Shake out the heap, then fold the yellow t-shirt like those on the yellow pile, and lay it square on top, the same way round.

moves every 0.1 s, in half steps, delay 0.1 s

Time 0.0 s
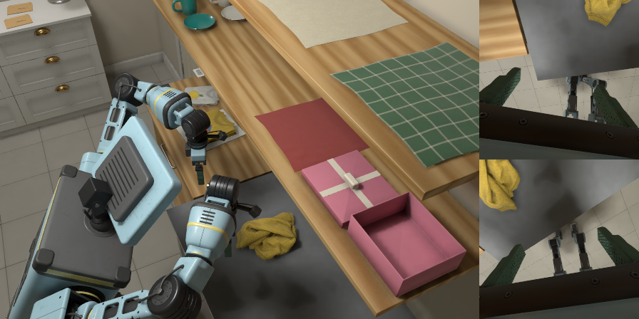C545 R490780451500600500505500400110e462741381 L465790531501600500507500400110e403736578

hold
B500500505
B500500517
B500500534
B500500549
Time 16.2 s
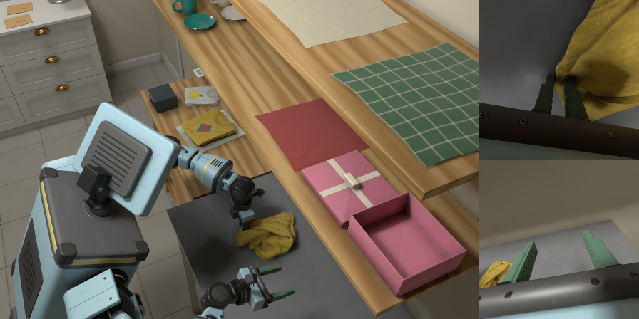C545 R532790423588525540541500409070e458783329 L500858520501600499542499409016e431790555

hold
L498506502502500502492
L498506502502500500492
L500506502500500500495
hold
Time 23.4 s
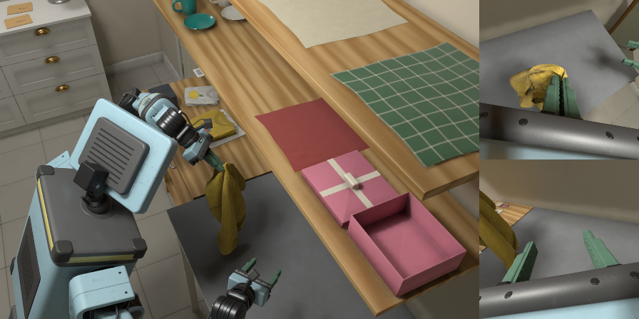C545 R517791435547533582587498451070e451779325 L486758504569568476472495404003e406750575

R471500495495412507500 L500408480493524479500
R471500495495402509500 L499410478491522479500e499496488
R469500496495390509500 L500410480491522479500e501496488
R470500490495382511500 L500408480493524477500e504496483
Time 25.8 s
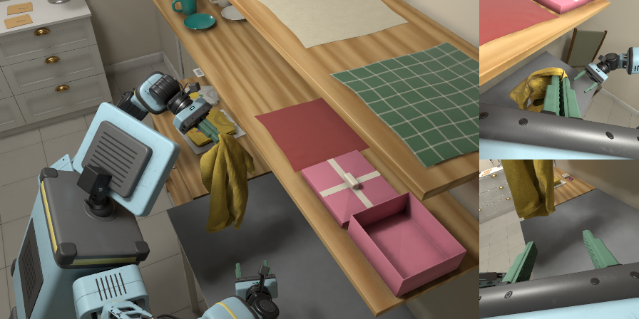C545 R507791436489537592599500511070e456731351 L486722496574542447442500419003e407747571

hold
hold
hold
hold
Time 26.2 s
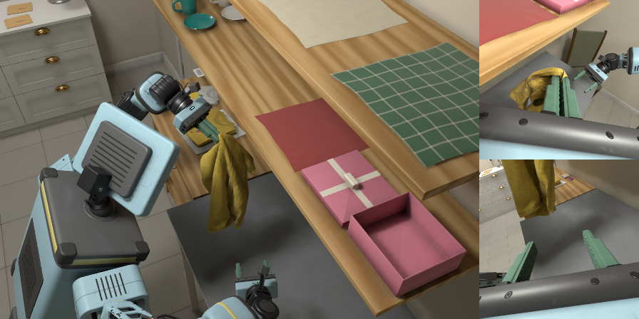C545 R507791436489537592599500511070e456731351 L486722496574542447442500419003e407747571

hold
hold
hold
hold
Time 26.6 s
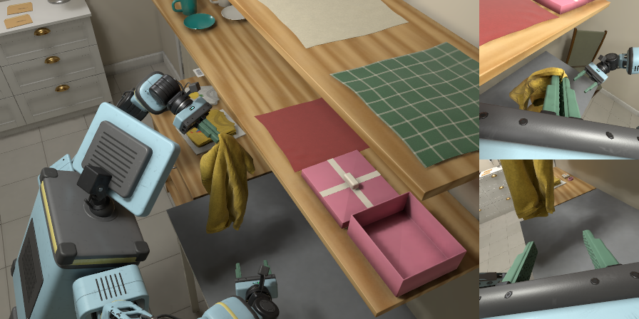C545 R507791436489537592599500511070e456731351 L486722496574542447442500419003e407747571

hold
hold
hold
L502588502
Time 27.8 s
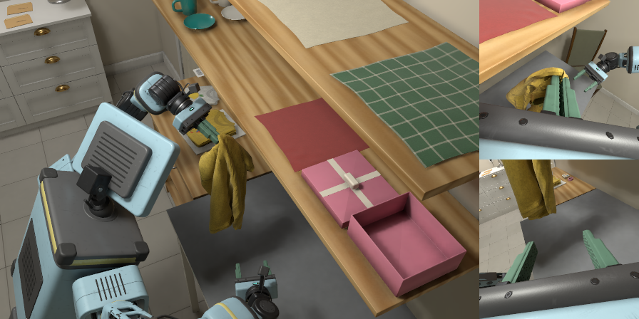C545 R507791436489537592599500511070e456731351 L486722495574542447442500419003e407747571

L505654505e485580554
L500618500
L498530498
L500416498
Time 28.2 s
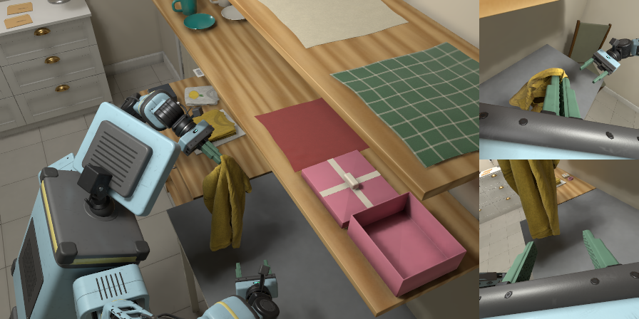C545 R507791436489538592599500511070e456731351 L486744496574541447442500419003e404759579

L500348498
L496380497
L498456498
hold
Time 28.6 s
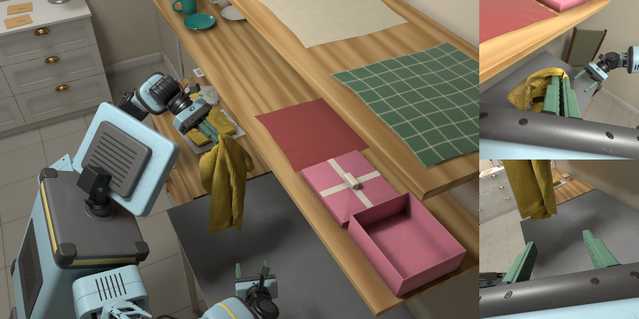C545 R507791436489537592599500511070e456731351 L486722496574543447442500419003e407748571

hold
hold
hold
L500500498
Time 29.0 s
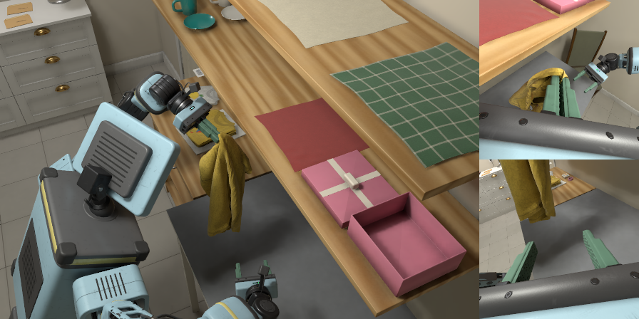C545 R507791436489537592599500511070e456731351 L486722496574542447442500419003e407748571

L500500498
hold
hold
hold
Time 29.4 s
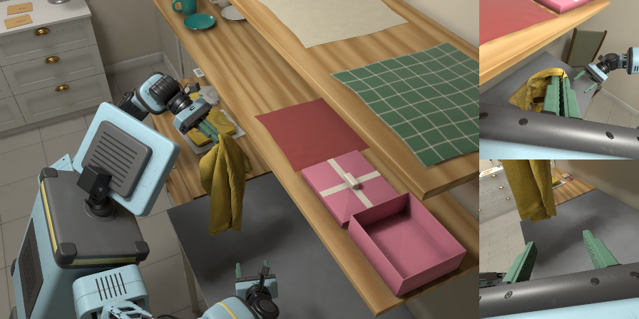C545 R507791436489537592599500511070e456731351 L486722496574542447442500419003e407748571

hold
hold
hold
hold
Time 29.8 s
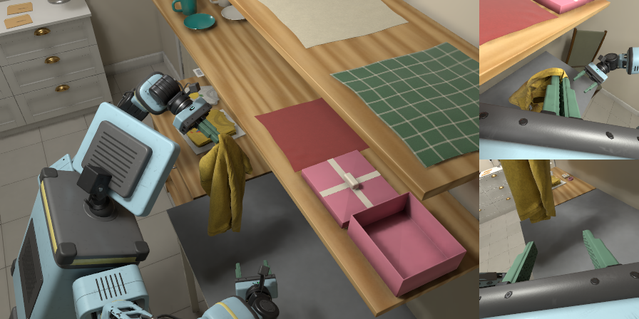C545 R507791436489537592599500511070e456731351 L486722496574542447442500419003e407747571

L500504498493494509500e494490499
L500510498486486520500
L500510498485482524500
L500512498485480524500
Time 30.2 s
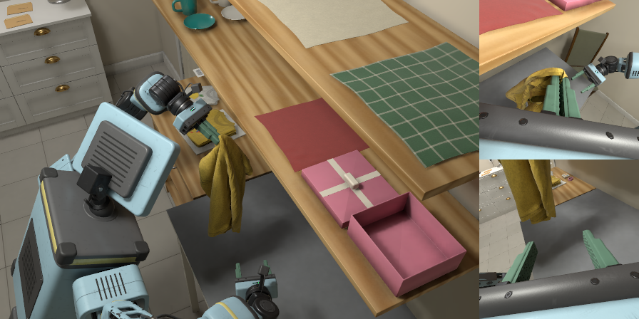C545 R507791436489537592599500511070e456731351 L486723495573545449448490415003e407746570

L500512498485480524500
L500512498485482524500
L498510496483482524500
L500512496483482524500
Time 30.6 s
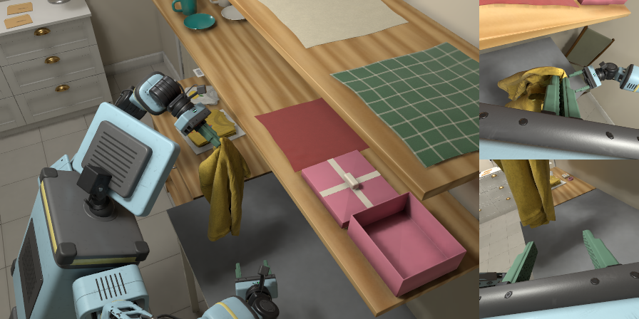C545 R507791436489537592599500511070e456731351 L486725495572552454462474411003e407743568

L500512498485482524500
L498512498485482524500
L498510496485482524500
L498510496485482524500
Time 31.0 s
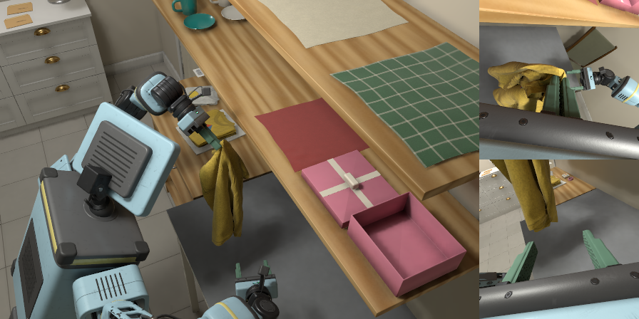C545 R507791436489537592599500511070e456731351 L486728494568559457483456412003e408741566

L500510496483482524500e499488490
L500512498483480524500
L498512498485480524500
L498510496485482524500
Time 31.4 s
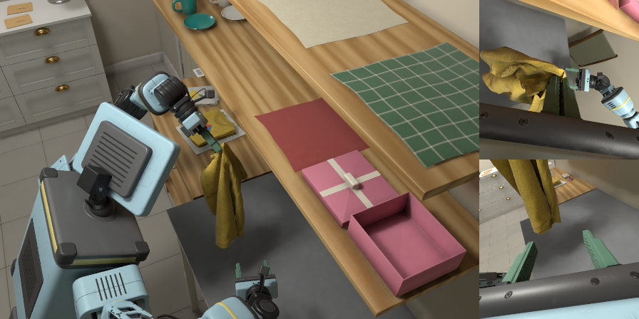C545 R507791436489537592599500511070e456731351 L486730494563566458504444418003e408739563

L498510496485482524500
L498510496485482524500
L498510496485482524500
L497510494485482522500
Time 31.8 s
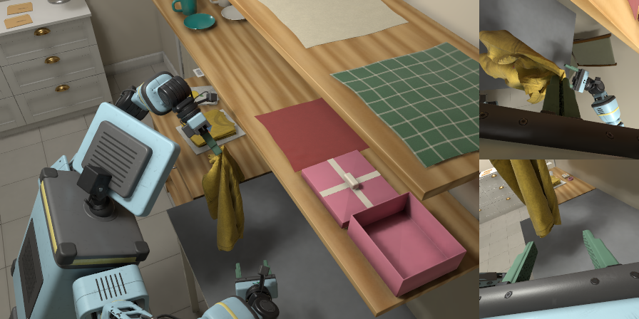C545 R507791436489537592599500511070e456731351 L485732493557571458523438425003e409738561

L498510496485482522500
L498510496483482524500
L498510496483482524500
L500510496485482524500
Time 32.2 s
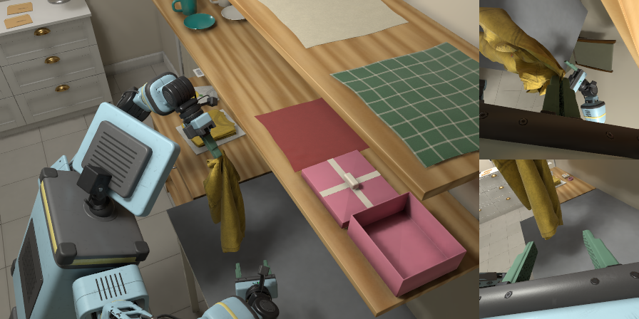C545 R507791436489537592599500511070e456731351 L485735492549575456546435440003e411738559

L497510494485482524500
L497510494485482524500e501496494
L498510496485482524500
L498508496485480524500
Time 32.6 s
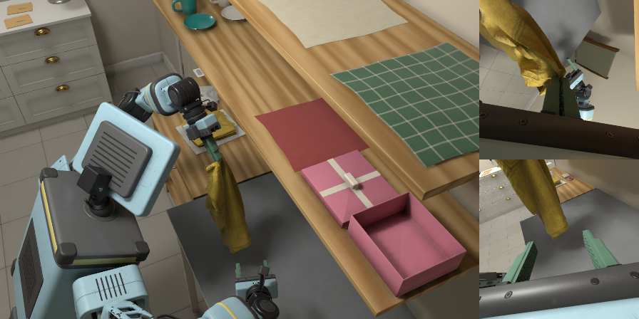C545 R507791436489537592599500511070e456731351 L484737491542578453565438455003e412738558

L497510494483480524500
L497508494485484522500
L498504498492490513500
L500500500497496504500
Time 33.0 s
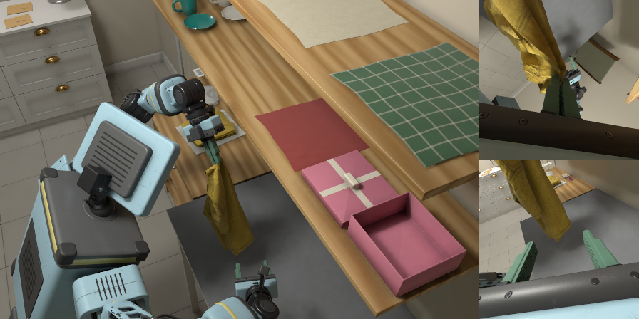C545 R507791436489537592599500511070e456731351 L484739490535579449579446471003e413738557

hold
hold
hold
hold
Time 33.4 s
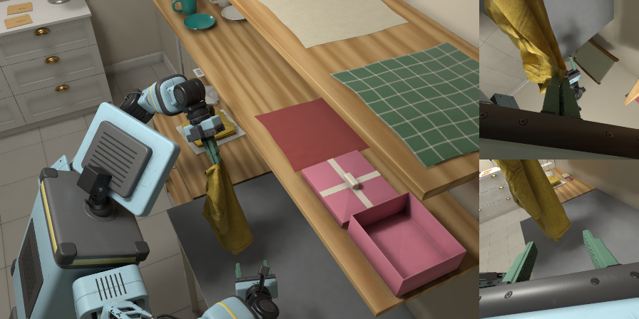C545 R507791436489537592599500511070e456731351 L484739490535579449580446472003e413739557

hold
hold
hold
hold
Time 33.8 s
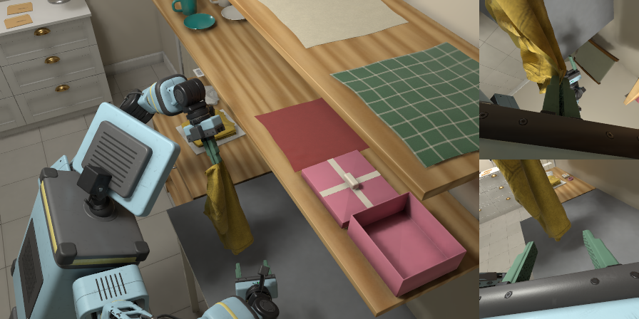C545 R507791436489537592599500511070e456731351 L484739490535579449580446472003e413739557

hold
hold
hold
hold
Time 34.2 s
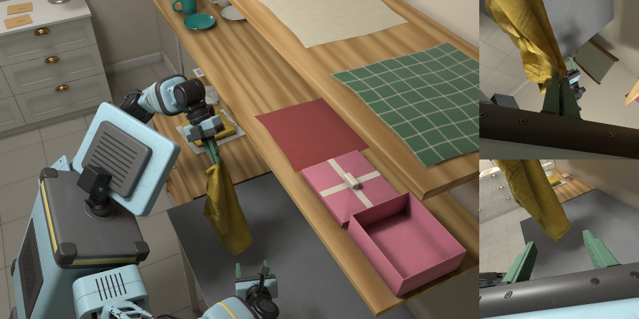C545 R507791436489537592599500511070e456731351 L484739490535579449580446472003e413739557

hold
hold
hold
hold
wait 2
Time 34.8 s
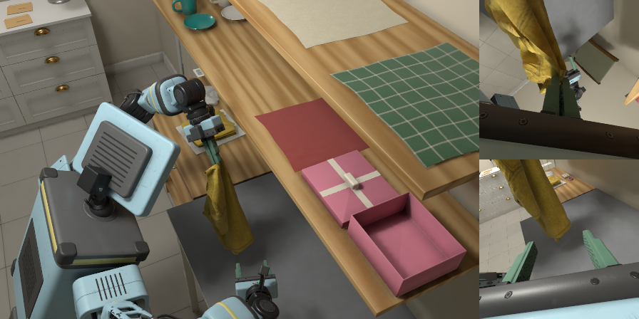C545 R507791436489537592599500511070e456731351 L484739490535579449580446472003e413739557

R502498502
R502494504502502502500
R503490506505504505500
R503486506507506507500e498498500
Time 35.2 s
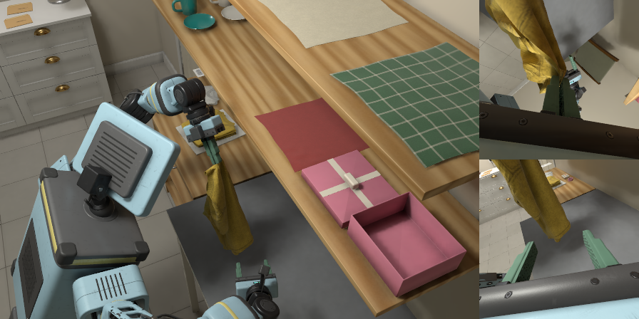C545 R507791436490537592599501511070e456731351 L484739490535579449580446472003e413739557

R505484507509508507500e498498500
R505480509509508509500
R507476511511508511500
R507474511512510513500e498502496
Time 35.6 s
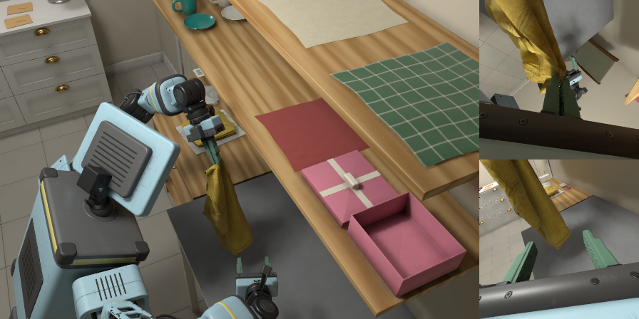C545 R508787438493531595600506506070e455731351 L484739490535579449580446472003e413739557

R509472511514512514500e498500498
R511466511516512516500e498500496
R512464513518512518500e497502494
R513462510519514520500e495502495
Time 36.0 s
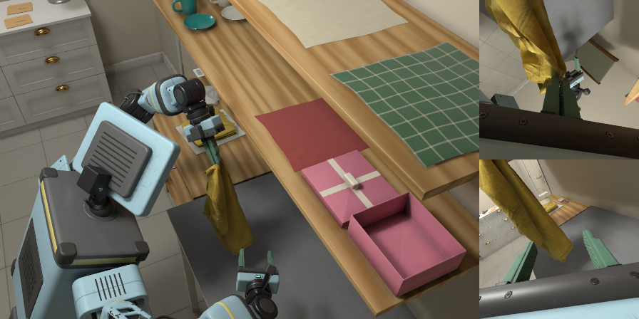C545 R510782440497522597599515500070e455731350 L484739490535579449580446472003e413739557

R515460510519516522500e495504495
R517458508521514524500e497504494
R519456506523514525500e497504494
R521454504526516527500e497504492
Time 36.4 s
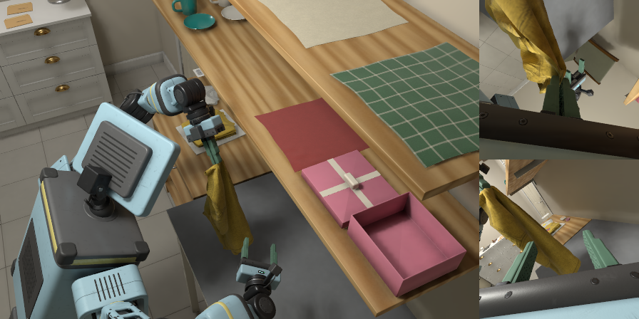C545 R513772443506507600594533492070e454732349 L484739490535579449580446472003e413739557

R522452501526516529500e495504491
R524452499528516531500e497504492
R526454497528516533500e497506492
R527456493530516535500e497506492 L500500500
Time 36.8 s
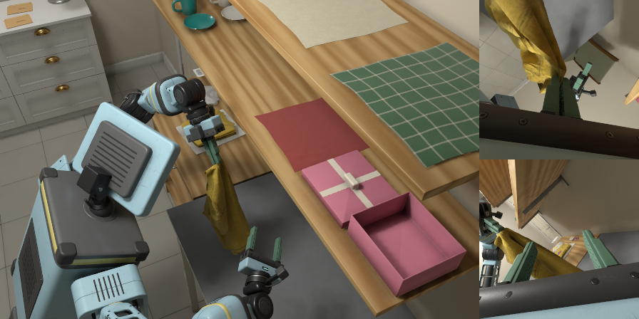C545 R518763443517493598585552489070e453733348 L484739490535579449580446472003e413739557

R529456488533514536500e495506493
R531458486533514538500e495506493
R530460484533514540500e495506491
R530464480535512540500e497506490
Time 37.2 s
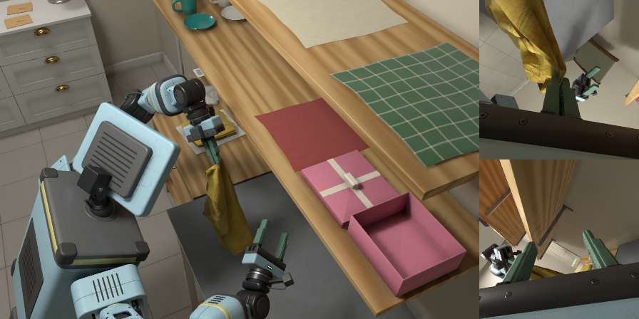C545 R525753441534476591564577497070e452734346 L484739490535579449580446472003e413739557

R531470476537512542500e497506492
R531474476538510544500e495506493
R531478474540510545500e495506491
R531484472542510547500e495506491
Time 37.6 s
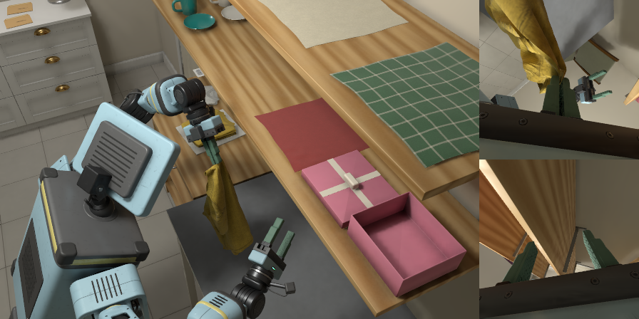C545 R531746437551466579537592515070e451735344 L484739490535579449580446472003e413739557

R529490470542508547500e495506491
R527496471542506549500
R525502473544506549500
R521510473544506549500
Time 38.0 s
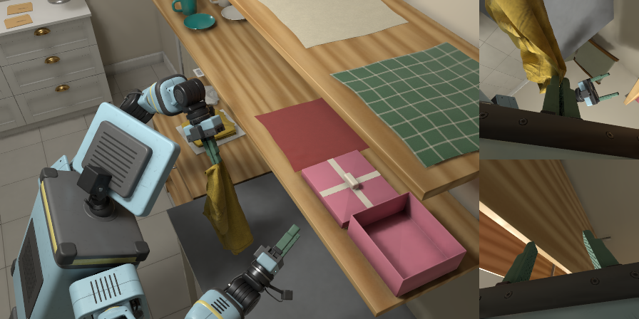C545 R538743431568466565505590543070e450736342 L484739490535579449580446472003e413739557

R519514475547504551500
R515518478547504551500e495508491
R510524481547504551500e495508491
R506530483547504553500e495506491
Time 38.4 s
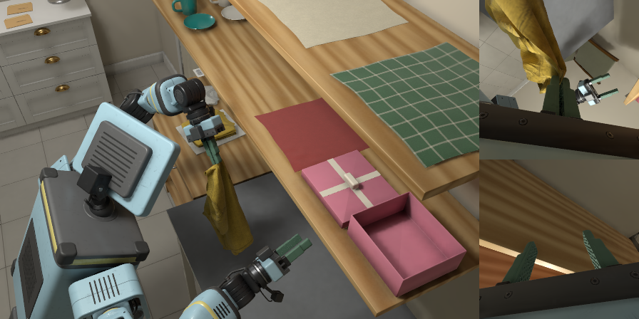C545 R542746425582474552477567570070e449738341 L484739490535579449580446472003e413739557

R504532487549502550500e495506493
R503536492547502551500e497506494
R501538494547504551500e501508496
R498536498546506549500e503506496
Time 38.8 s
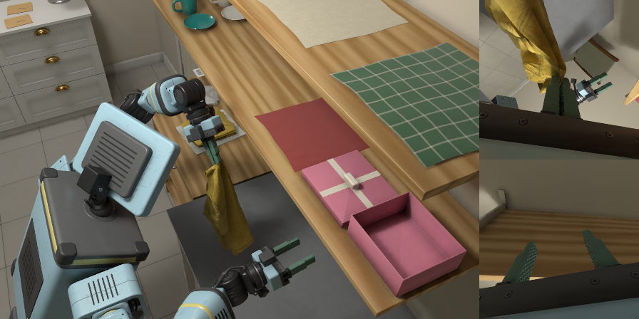C545 R543753423590491544460526588070e449740339 L484739490535579449580446472003e413739557

R494540503546506549500e504508498
R489538507544504549500e501508496
R483540510544504549500e501508496
R479538513544504549500e501506496
